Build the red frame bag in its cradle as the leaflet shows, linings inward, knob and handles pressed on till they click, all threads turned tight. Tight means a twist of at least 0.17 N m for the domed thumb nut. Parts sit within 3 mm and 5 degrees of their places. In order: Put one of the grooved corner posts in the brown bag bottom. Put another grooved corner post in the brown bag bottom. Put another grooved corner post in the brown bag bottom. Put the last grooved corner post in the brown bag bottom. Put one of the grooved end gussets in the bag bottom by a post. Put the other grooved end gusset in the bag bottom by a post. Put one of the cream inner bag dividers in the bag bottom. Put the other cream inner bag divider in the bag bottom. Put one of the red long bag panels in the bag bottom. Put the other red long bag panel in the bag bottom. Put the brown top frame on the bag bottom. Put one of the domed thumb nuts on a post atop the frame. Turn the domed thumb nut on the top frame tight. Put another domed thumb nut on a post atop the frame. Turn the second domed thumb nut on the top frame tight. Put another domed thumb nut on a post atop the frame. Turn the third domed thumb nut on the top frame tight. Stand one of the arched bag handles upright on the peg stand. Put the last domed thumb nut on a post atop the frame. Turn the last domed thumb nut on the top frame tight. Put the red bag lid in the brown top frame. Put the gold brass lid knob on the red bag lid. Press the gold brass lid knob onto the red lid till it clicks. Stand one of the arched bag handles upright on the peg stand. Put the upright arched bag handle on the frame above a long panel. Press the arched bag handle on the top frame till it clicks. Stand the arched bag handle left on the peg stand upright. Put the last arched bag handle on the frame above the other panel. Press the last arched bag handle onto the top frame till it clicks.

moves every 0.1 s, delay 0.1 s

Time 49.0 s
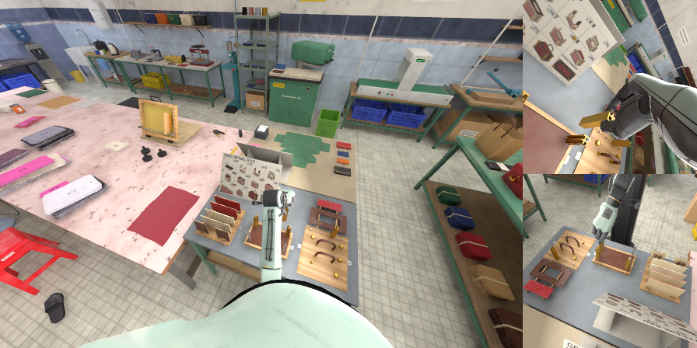C546 R524690373525596492535499594007t520537648i522572650m509554576r487551567e503667268 E523546

R446484483
R445485481
R446486481499500501500
R448491481
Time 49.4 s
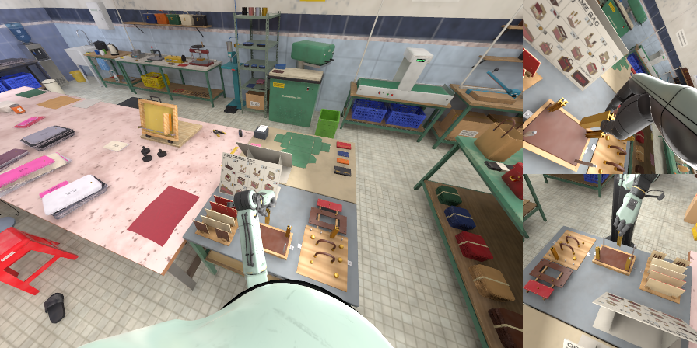C546 R501683365525596492535499594007t520537648i522572650m509554575r487552567e497667266 E523546

R453497483
R468508489
R484517495
R495519498
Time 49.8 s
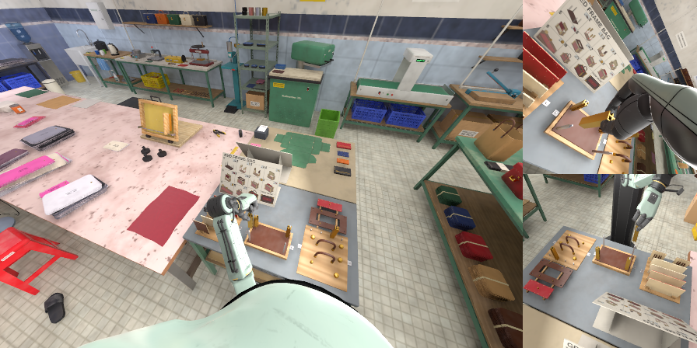C546 R484684359525596491535499594007t520537648i522572650m509554575r487552567e494667264 E523546

R500513500
R501507500
hold
hold
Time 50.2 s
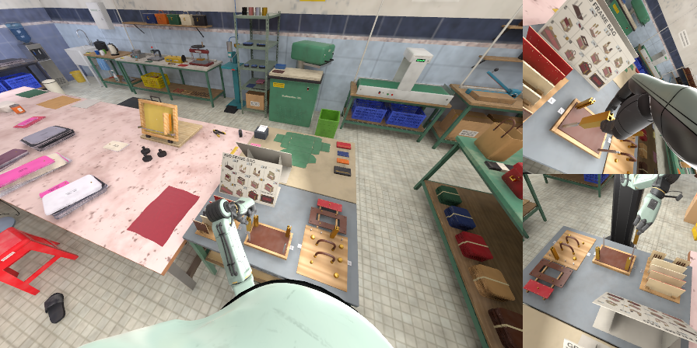C546 R483689359525596491535500593007t520537648i522572650m509554575r487552567e494668263 E523546

hold
hold
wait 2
R499500500500501500500
R499500500501502500500
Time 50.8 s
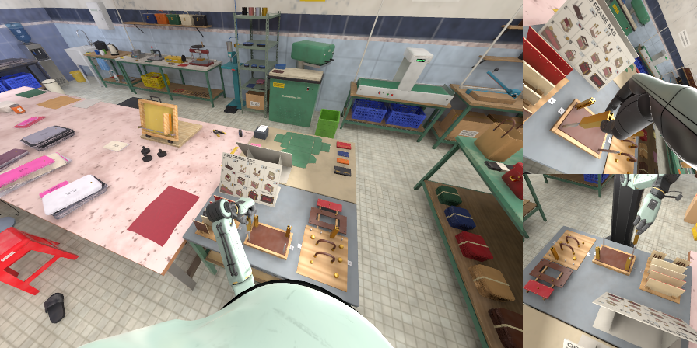C546 R483689359525597491536500593007t520537648i521572650m509554575r487552567e494668263 E523546

R499500500501502499500
R499501500
R499501500501502499500
hold
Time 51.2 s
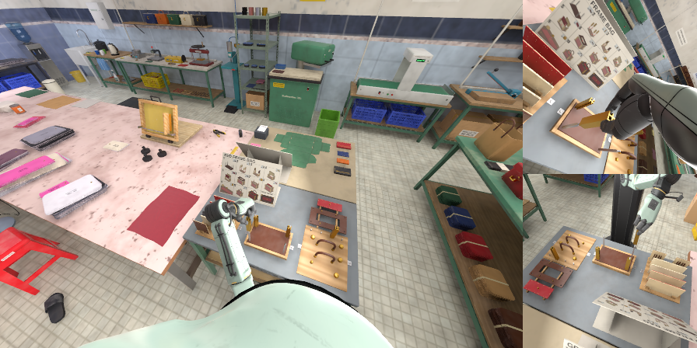C546 R483689359525596491538499592007t520537648i522572650m509554575r487552567e494668263 E523546

R499503500500501500500
R499507500500501500500
R500509500
R501511499
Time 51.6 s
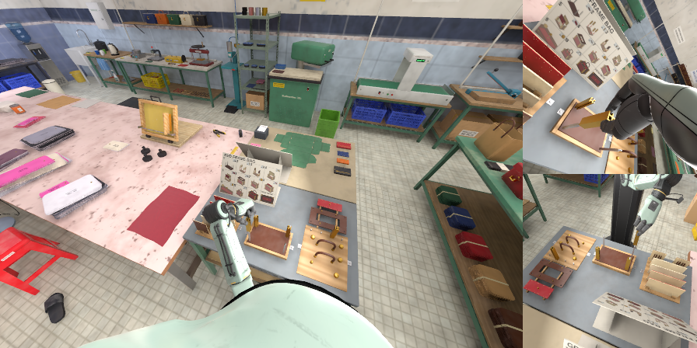C546 R482691359526596491540498592007t520537648i522572650m509554575r487552567e494668262 E523546

R500512499
R500512500t503515496
R500511500
R500510500
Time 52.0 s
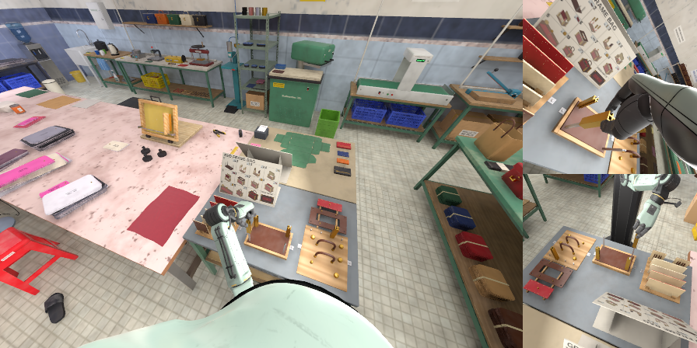C546 R482697359526596491540498592007t520537649i522572650m509554575r487552567e494668261 E523546

R500506500
hold
hold
hold
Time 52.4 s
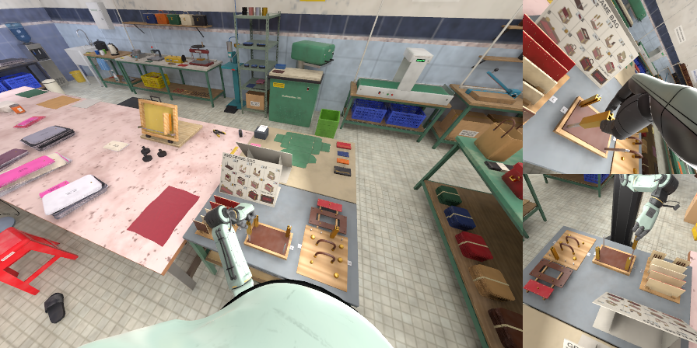C546 R482699359526596491540498592007t520537649i522572650m509554575r487552567e495668260 E523546

R500509500
R500519500
R500526500
R500529500
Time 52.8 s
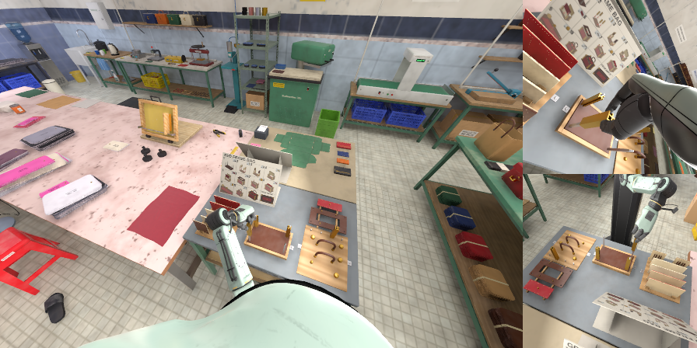C546 R482706359526596491540498592007t520537649i521572650m509554575r487552567e495669259 E523546

R500530499
R500528500
R500522500
R499516499
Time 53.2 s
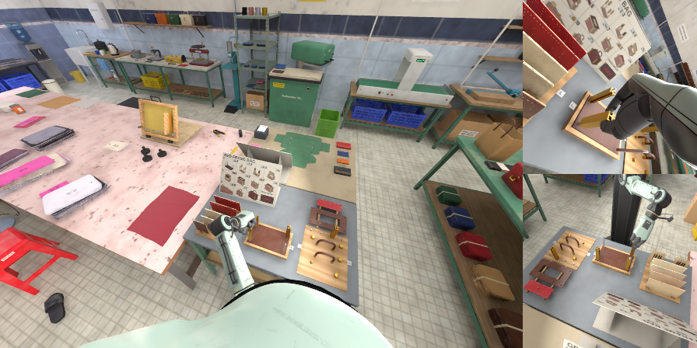C546 R483718359526596491540498592007t520537649i521572650m509554575r487552567e496669257 E523546

R499511499
R500508500
R500504500
hold
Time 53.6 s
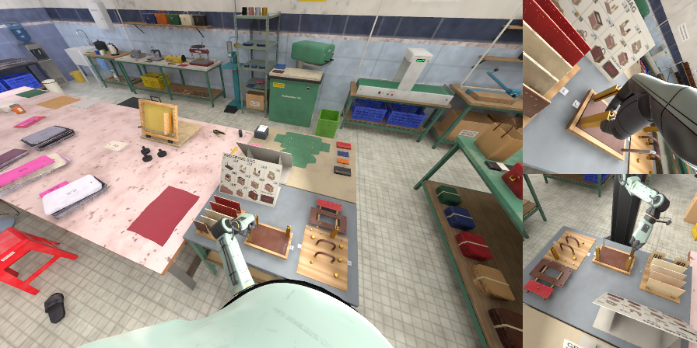C546 R482722359526596491540498592007t520537648i521572650m509554575r487552567e496669257 E523546

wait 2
R500501500t502507498i501493498
R500502500t501500500i500499500
R500501500t500499500i500501500
hold
R500500500t500499500i500501500
R500499500
Rt500495500i499505500m500500501r500500501
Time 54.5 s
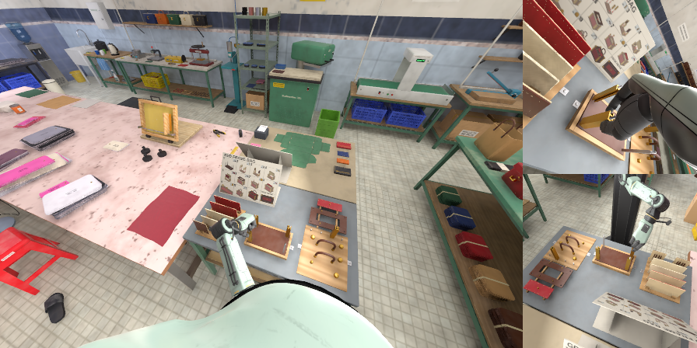C546 R482722359526596491540498592011t519534649i521574651m509554575r487552567e496669257 E523546

Rt500494500i499509499m500500502r500498506
Rt500496500i499507499m500498508r500497508
Rt500499500i499503500m500499506r500497508
R500498500i499501500m499498509r500499506
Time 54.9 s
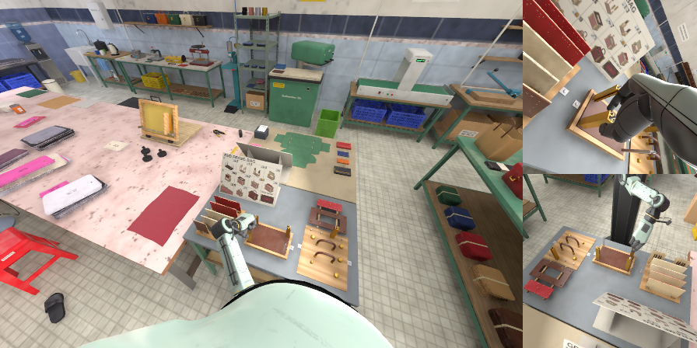C546 R482722359526596491540498592018t519530649i520582650m509552582r487549575e496669257 E523546

R500490500t500498500i499503500m500498505r500500504
R501480500m500499505r500500503
R504473500i500502500m500500503
R511472500
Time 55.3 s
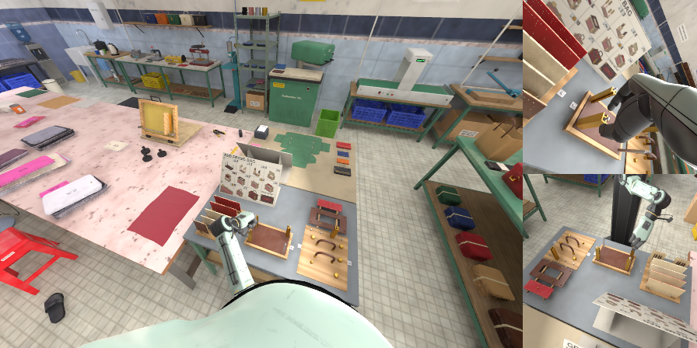C546 R483714359525596491540498592021t519528649i520585650m508551588r487548579e496669257 E523546

R529478502m499501502
R547486503499499500500
R556493503m500501501
R559496503
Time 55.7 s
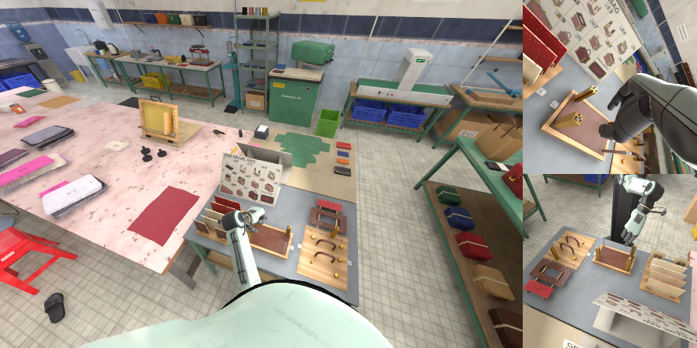C546 R501707360525596491539499592021t519528649i520585650m508552589r487548579e500670254 E523546

R560499503
R559501503500499499500
R558502504
R559502504501499500500
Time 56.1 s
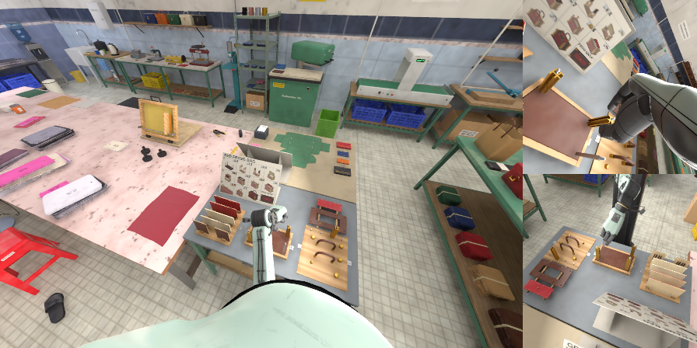C546 R527707361525596490538500593022t519528649i520585650m508552589r487548579e504670253 E523546

R559501504
R559501504
R559501503500499499500
R559501503
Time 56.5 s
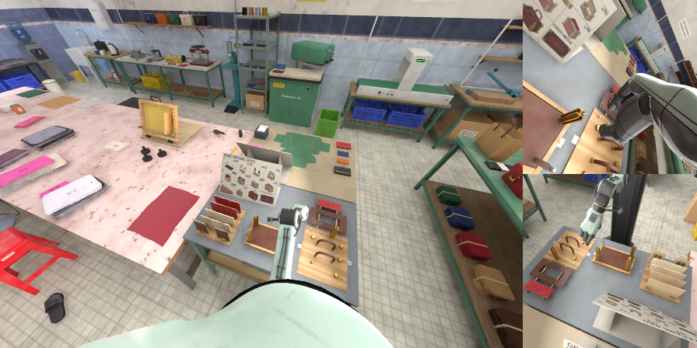C546 R553708362524597491537500593022t519528649i520585650m508552589r487548579e508669257 E523546

R559502504
R559502504500499499500
R559502504
R559502504
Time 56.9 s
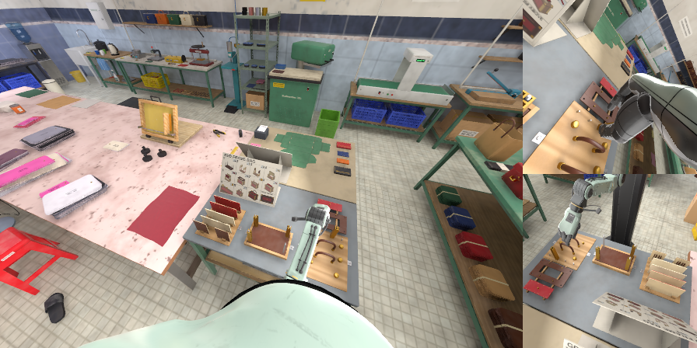C546 R580709364524597491535500594022t519528649i520585650m508552589r487548579e517667266 E523546

R557506504500500500500
R552510504500499500500
R536516503
R519521501
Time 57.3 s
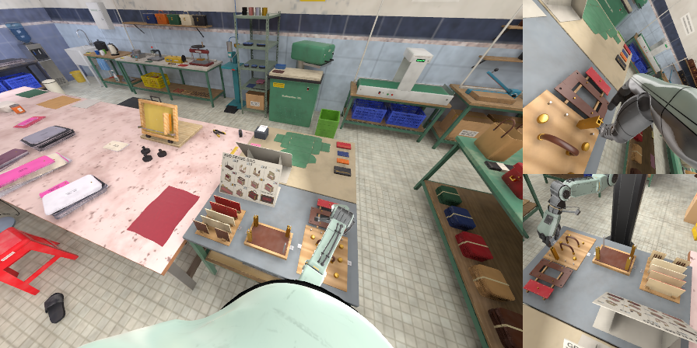C546 R601713365524597491534501594022t519528649i520585650m508552589r487548579e528662273 E523546

R506519501
R500514501
R498508501
R499503500
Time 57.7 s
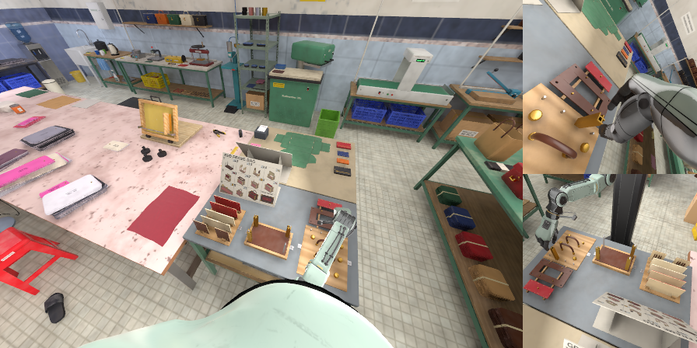C546 R604720365524597491535500594022t519528649i520585650m508552589r487548579e529662274 E523546

hold
hold
hold
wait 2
R500509501t500504500i500496500
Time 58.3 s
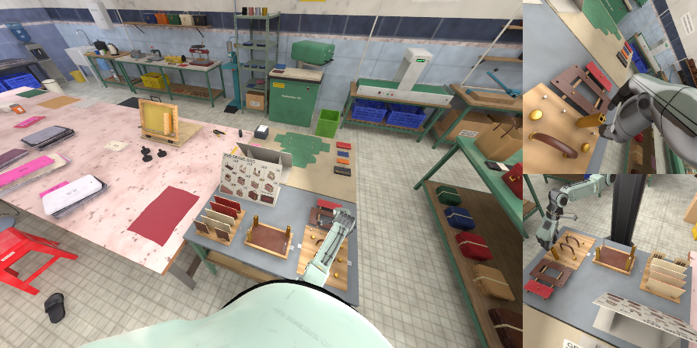C546 R603720365524597491535500594022t519528649i520585650m508552589r487548579e529662273 E523546

R500517501t500505500i500495500
R499517500i500494500
R499513500t500504500i500494500
R500507500t500504500i501494500
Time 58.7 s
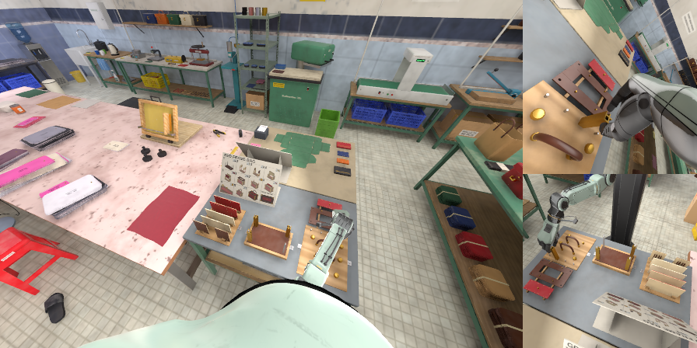C546 R603726365524597491535500594015t519532649i520580650m508552589r487548579e529662274 E523546

Rt500504500i501494500
Rt500504500i501494500
Rt500504500i500494500
Rt500503499i500496499
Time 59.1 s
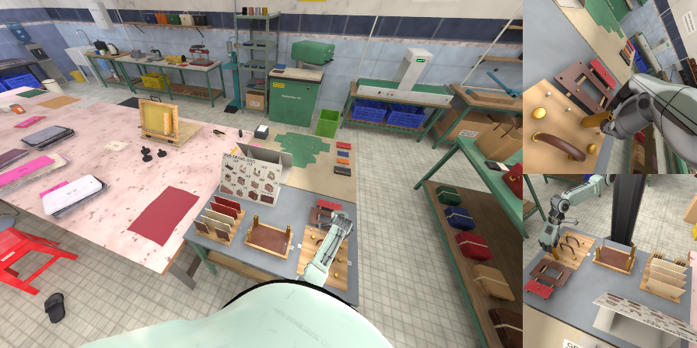C546 R603727365524597491535500594008t519536649i521574651m508552589r487548579e529662274 E523546

Rt501508498i501491497m500500497r500501498
R499499499t501514496i502486495m500499496r500500496
R500492500t501516495i502486495m500500496
R500484500t502517495i503485495m500500496r500500497
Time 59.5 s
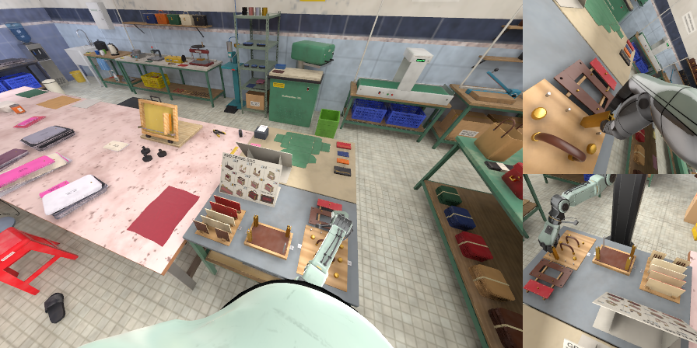C546 R603726365524597491535500594006t519536649i521572650m508552587r487549577e529662274 E523546

R499478500m500500496r500500497
R496475498500498500500m500500496r500500497
R485471495500491500500i502485495m500500496r500500497
R471468490499483500500m500500496r500501497
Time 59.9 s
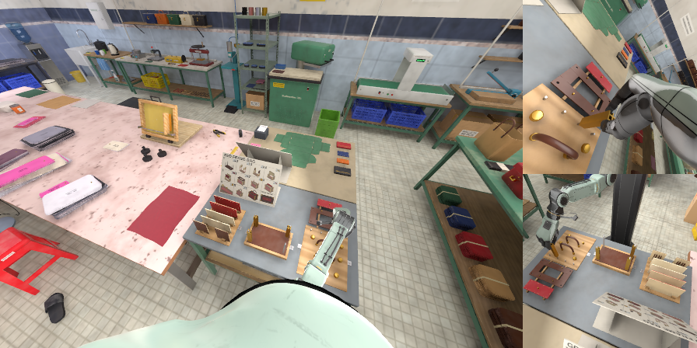C546 R602716364525597492531500595006t519537648i522572650m508552582r487548573e527663271 E523546

R460468485499476500500
R453472482500471500500m500500497r500501497
R450475482500470501500
R450477483499470501500m500501498r500501498
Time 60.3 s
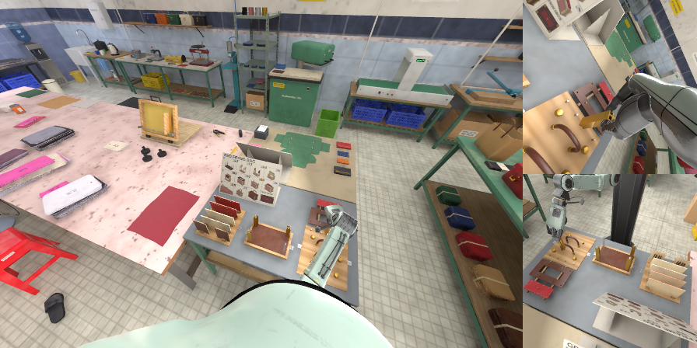C546 R584703358527596502494499600006t519537648i522572650m508552578r487550570e520667262 E523546

R450478483499469501500
R450478482499469502500m500502499r500502499
R450478482499469502500
R450477483499469501500
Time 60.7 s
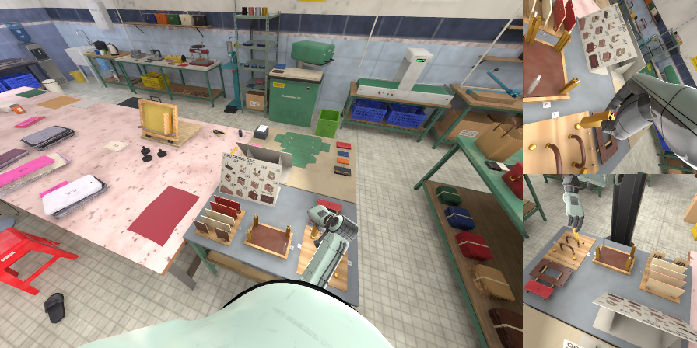C546 R561693351524596514450500587007t519537648i522572650m508554576r487551568e516668257 E523546

R451477483498469501500
R451479483498470502500
R453484484499471502500
R457491485499473501500
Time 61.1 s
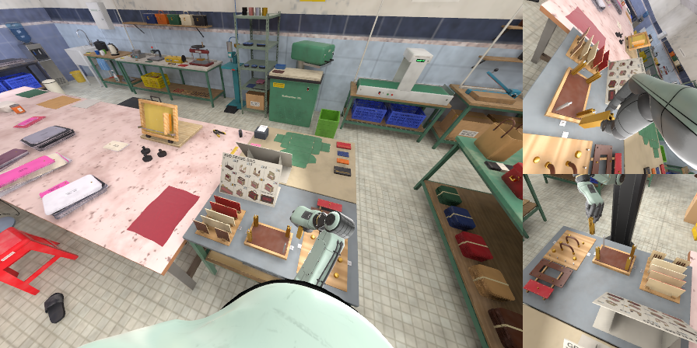C546 R539683344516596522417501556007t519537648i522572650m508554576r487552568e514669257 E523546

R472504490499482501500
R487516495499491502500
R495519499
R499514500
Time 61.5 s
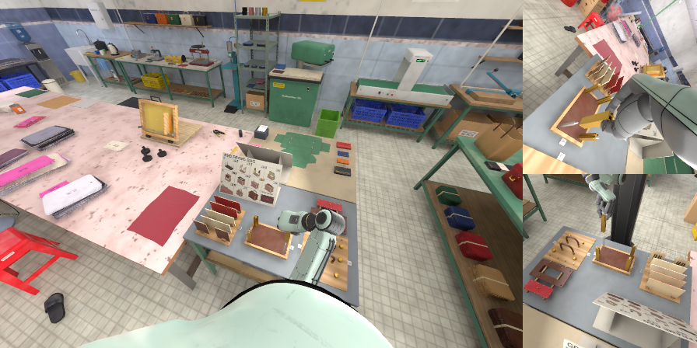C546 R529686340510596525406500535007t519537648i522572650m508554576r487552568e512669256 E523546

R500507499
hold
hold
hold
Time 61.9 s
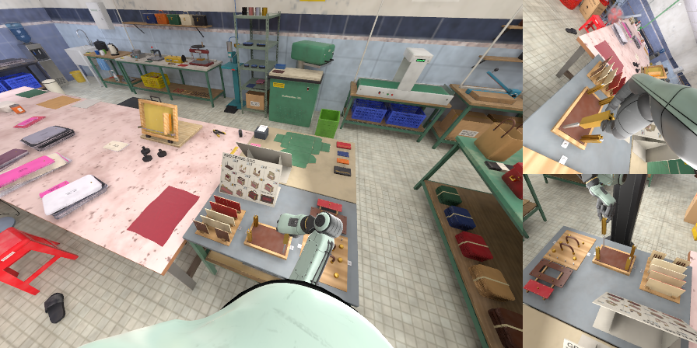C546 R528689340509597525406500535007t519537648i522572650m508554576r487552568e512669255 E523546

Rt504516496
hold
hold
R500500500
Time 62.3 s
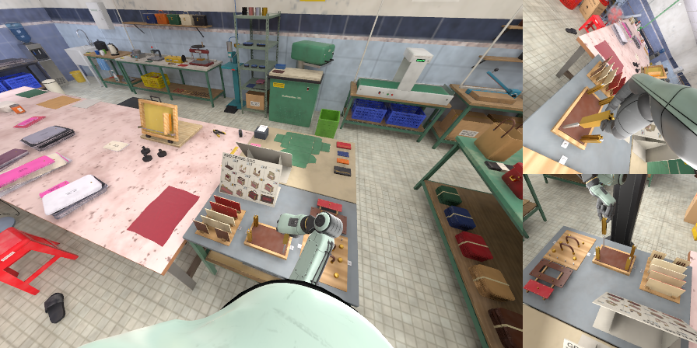C546 R528689340509597525406500535007t521537649i522572650m508554576r487552568e511669255 E523546

R500500500501501500500
R501500500501502501500
R501500500501502501500
R501500500501502501500
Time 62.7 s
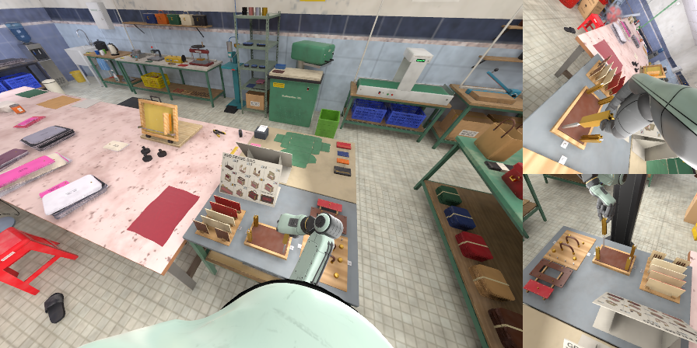C546 R528689340509596525407499537007t521537649i522572650m508554576r487552568e511669254 E523546

R500501500501502501500
R500503500
R500506500500501500500
R500509499
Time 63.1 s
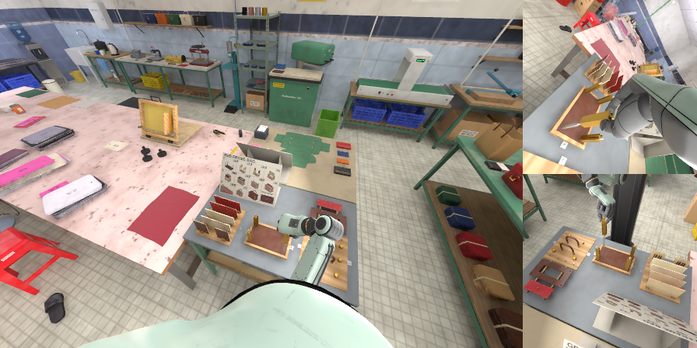C546 R529690341508596526408497539007t521537649i522572650m508554576r487552568e510669253 E523546

R500512499t501516495
R500512500
R500512500
R500511500
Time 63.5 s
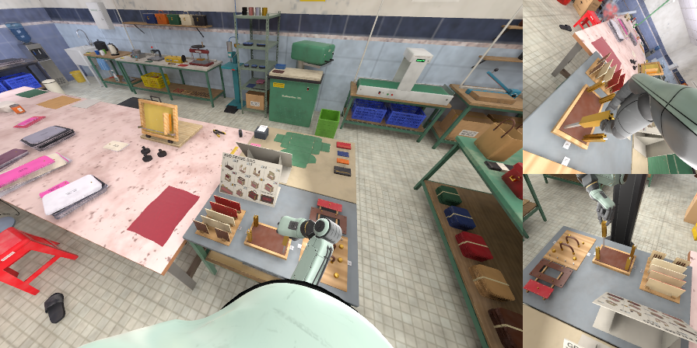C546 R529695340508596526408497540007t520537649i522572650m508554576r487552568e509670251 E523546

R500510500
R500506500
hold
hold
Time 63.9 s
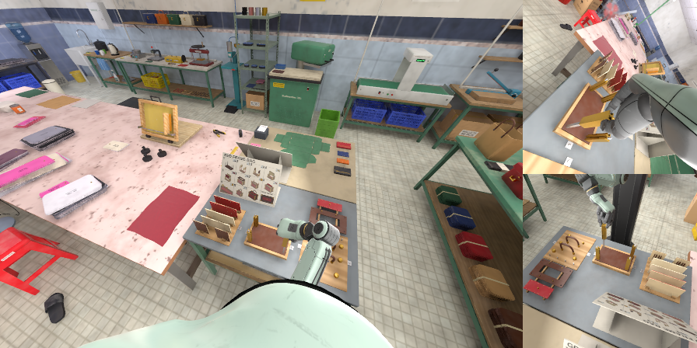C546 R529699341509596526408497540007t520537649i522572650m508554576r487552568e509670250 E523546

R500509500
R500519500
R499526499
R500529500
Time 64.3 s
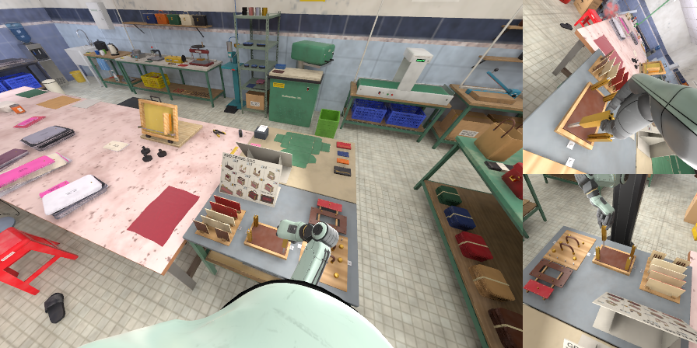C546 R529705341508596526408497540007t520537649i522572650m508554576r487552568e508670248 E523546

R500529500
R500527499
R500522499
R500516499
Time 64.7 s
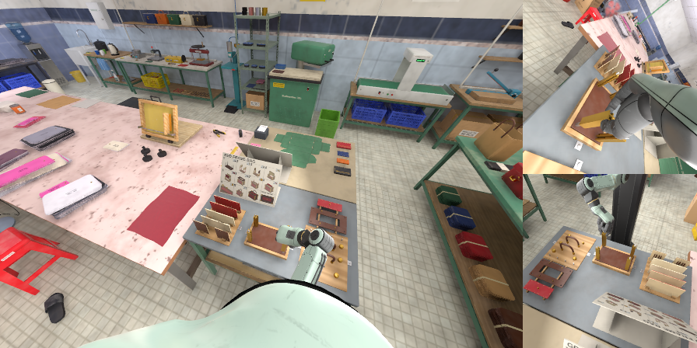C546 R528717340508596526408497539007t520538648i522572650m508554576r487552568e507670247 E523546

R500511500
R500508500
hold
hold
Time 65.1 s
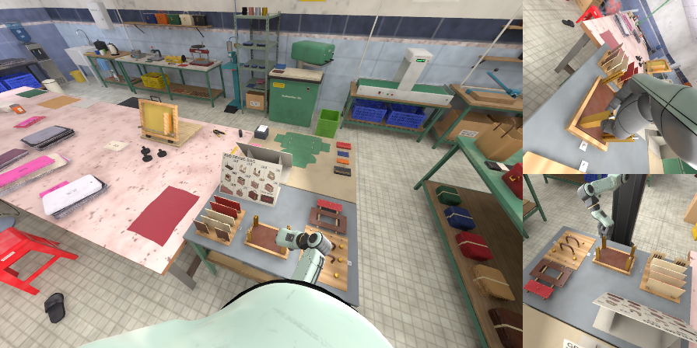C546 R528722340508596526408497540007t520538648i522572650m508554576r487552568e506670247 E523546

R501500500
hold
R500500500t502511497i501488496
R500501500t501504499i501496499
Rt500499500i501500500
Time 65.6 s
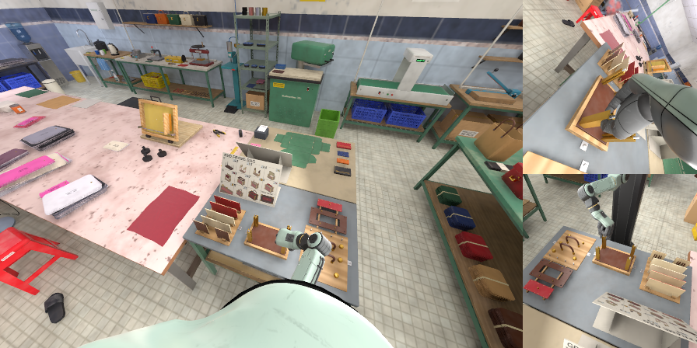C546 R529722340509596526408498540007t520538648i521573650m508554576r487552568e506670247 E523546

Ri501500500
R500500500t500499500i500501500
R500499500t500499500
Rt500497500i499503500
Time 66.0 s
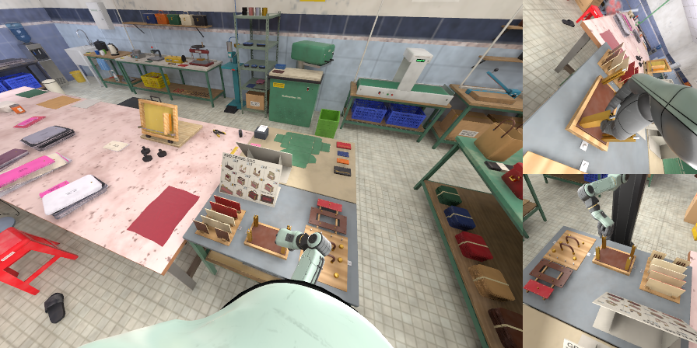C546 R529722340509596526408498540010t519536648i522575651m508554576r487552568e506670247 E523546

R500499500t500494500i498507499m500499504r500499503
Rt500495500r500499506
Rt500498500i499504499m500498509r500499506
Rm500501505r500499507
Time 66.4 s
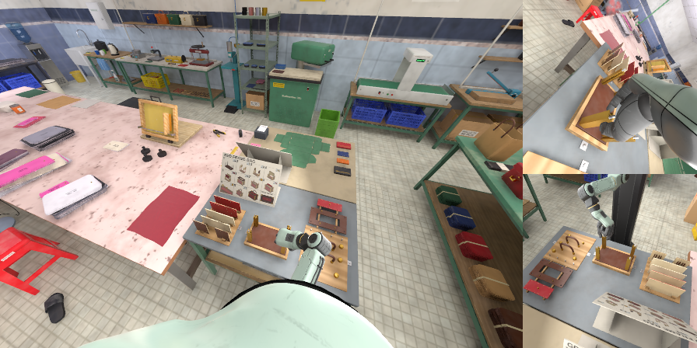C546 R528722340509596526408498540017t519531648i520581650m508553580r487551572e506670247 E523546

R500499500i500499500m500502505r500498505
R500493500m500500503r500498505
R500487500m499500503
R500485500
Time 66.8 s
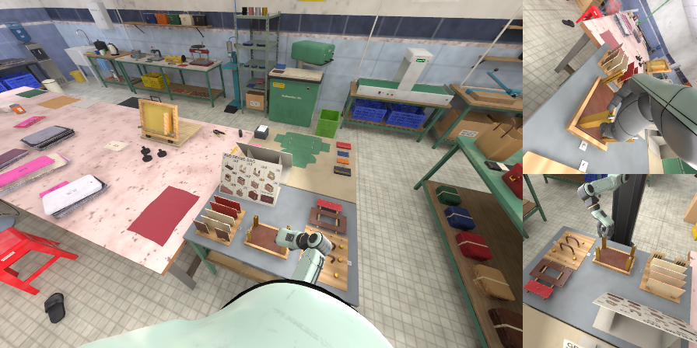C546 R528720340509596526408498540017t519531648i520581650m508554586r487549579e506670247 E523546

R500485500m500500502
R500491500
hold
Rm500499502
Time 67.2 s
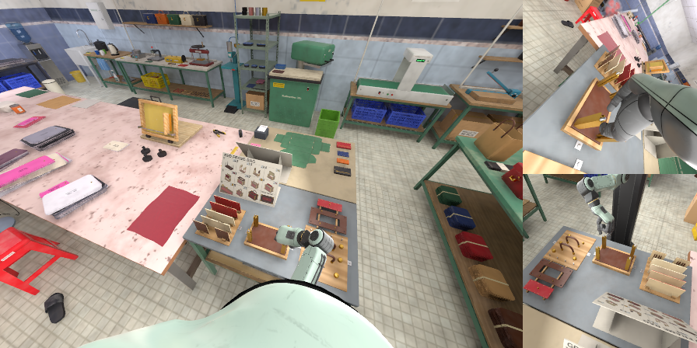C546 R528715340509596526408498540017t519531648i520581650m508553588r487548579e507670247 E523546

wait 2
Rt500495501i500506502m499500505
Rt500482503i502520503m498506526
Rt500470502i505533501m497533551
Rt500462498i509535498m500560552
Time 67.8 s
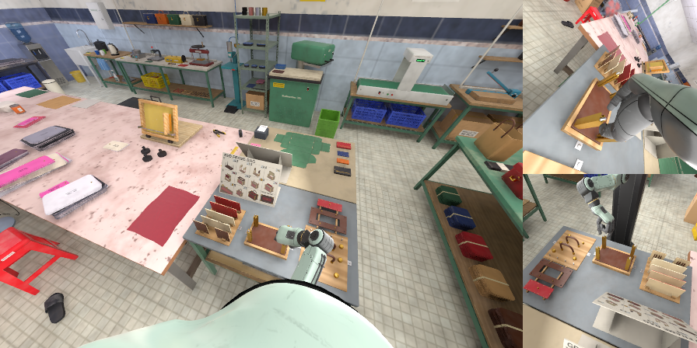C546 R528715340509596526408498540033t519521651i521594653m506553605r487548579e507670247 E523546

Rt500471496i506521497m502561533
Ri506512497m502541511
Rm501522501
Ri502504499
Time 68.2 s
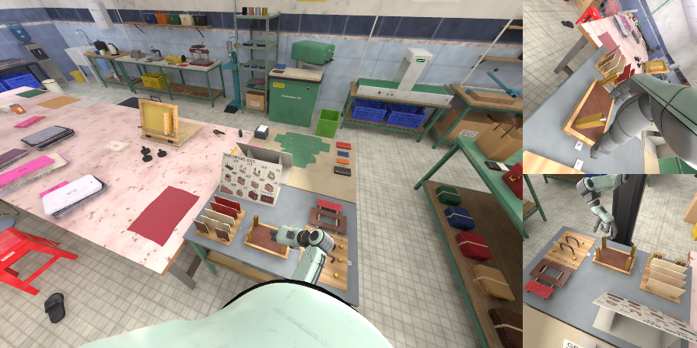C546 R528715340509596526408498540114t519488648i530623650m508618650r487548579e507670247 E523546

B501500500
Rm500501500 B507500500
B516500500
B518500500
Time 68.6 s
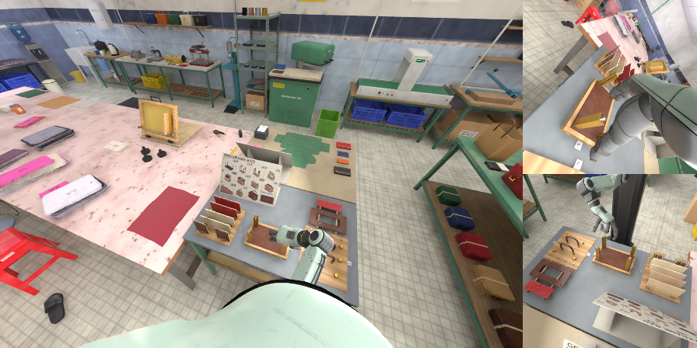C546 R529715341509596526408497540115t519487647i531626649m508626650r487548579e508670249 E523546

B511500501
hold
hold
hold
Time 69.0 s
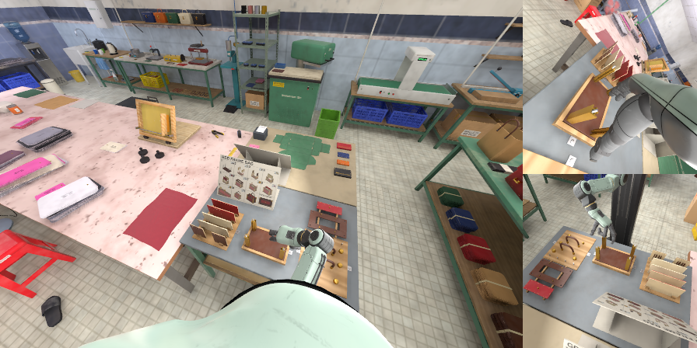C546 R528715340508596526408498540115t519486647i531625649m508626650r487548579e506670246 E523546

hold
hold
hold
hold
